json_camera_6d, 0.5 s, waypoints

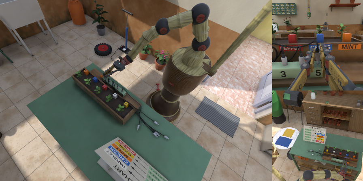R -247 -132 1047, -66 60 -46, -74 -61 28, 12. Base. Camera 920, 9 -54 -84
{"arm": {"position": [-0.247, -0.132, 1.047], "rotation": [0.116, -0.522, -0.845, -0.743, -0.610, 0.275], "gripper": 0.012}, "base": [0.000, 0.000, 0.000]}

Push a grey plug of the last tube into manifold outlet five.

{"arm": {"position": [-0.247, -0.127, 1.055], "rotation": [0.111, -0.526, -0.843, -0.745, -0.606, 0.279], "gripper": 0.000}, "base": [0.000, 0.000, 0.000]}
